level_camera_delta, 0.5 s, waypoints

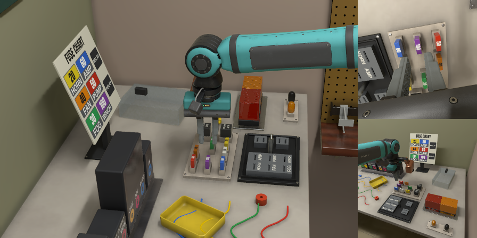R 40 756 1181, 0 100 0, -99 0 13, 22. Base. Camera 864, -2 51 86, 100 4 0

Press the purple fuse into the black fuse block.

R498529499500507500500 B500500500
